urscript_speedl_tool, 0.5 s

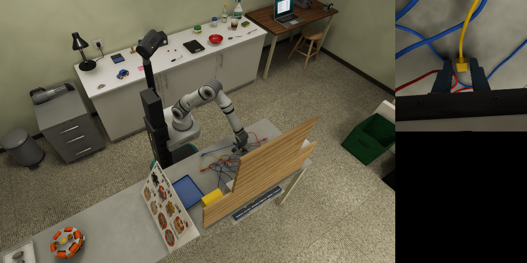R 311 1459 990, 15 97 21, -80 -1 60, 26. Base. Camera 1481, 0 78 62, 100 1 0

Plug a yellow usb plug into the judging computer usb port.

speedl(in_tool([-0.005, 0.000, 0.002, 0.00, 0.01, 0.00]), a=5)
rq_move(195)
set_base([0.000, 0.000, 0.000])
